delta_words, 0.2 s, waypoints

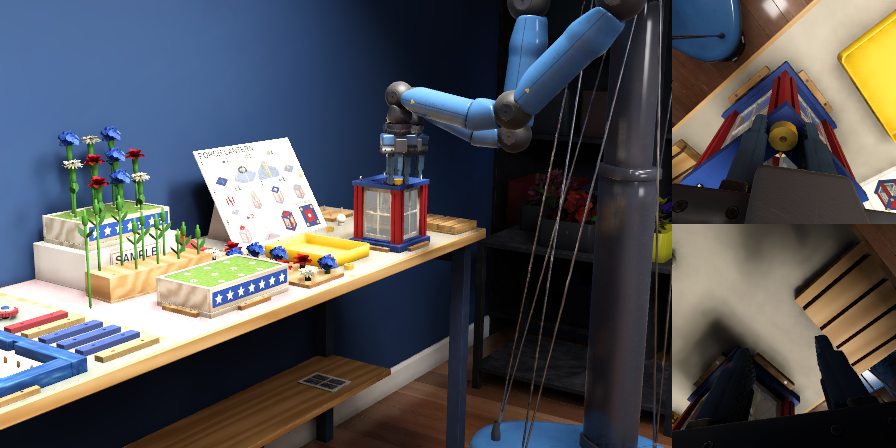R 217 416 2696, -5 100 3, 94 4 33, 55. L 168 387 2419, 0 100 0, -100 0 -8, 31. Base. Camera 1425, 0 21 98, 100 0 0

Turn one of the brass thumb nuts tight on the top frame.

R left 1 tipaway 0 L right 0 ccw 29 B500500500
